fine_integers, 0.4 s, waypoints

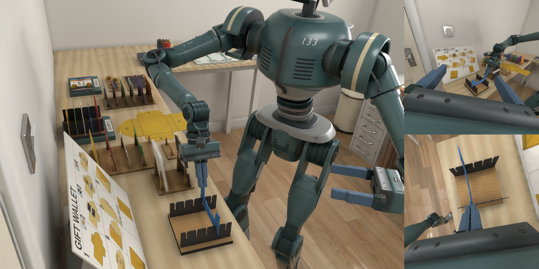R 470 -33 112, 23 35 -91, 84 -54 1, 1. L 469 318 315, 35 -93 -7, -92 -33 -19, 110. Base. Camera 1110 450 773, -67 -52 -53, -63 77 5
47004,-3325,11231,-25246,-13906,-5658,135,46886,31791,31477,14604,-12309,15547,11000,0,0,0

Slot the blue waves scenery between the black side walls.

47023,-3173,10759,-25237,-13910,-5668,36,46887,31796,31511,14601,-12307,15548,11000,-7,16,-1
